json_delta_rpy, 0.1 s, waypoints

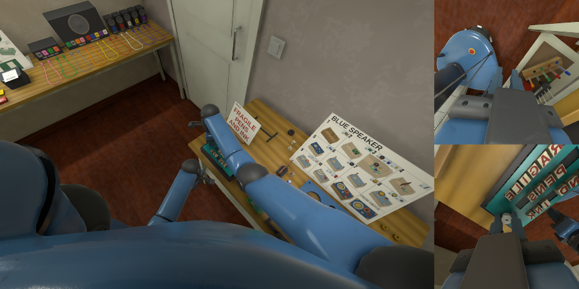R 548 120 829, 0 0 -100, -97 -23 0, 22. L 356 167 697, 0 0 -100, 93 -36 0, 20. Base. Camera 97 12 1585, 50 9 -86, 17 -98 0

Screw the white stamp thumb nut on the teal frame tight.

{"right": {"position": {"x": -0.4, "y": 0.1, "z": 0.2}, "rotation": {"roll": 0.0, "pitch": 0.0, "yaw": -42.1}, "grip": 0.18}, "left": {"position": {"x": -0.2, "y": 0.0, "z": 0.4}, "rotation": {"roll": 0.0, "pitch": 0.2, "yaw": -0.8}}, "base": {"forward": 0.1, "left": 0.5, "turn_left": 0.0}}
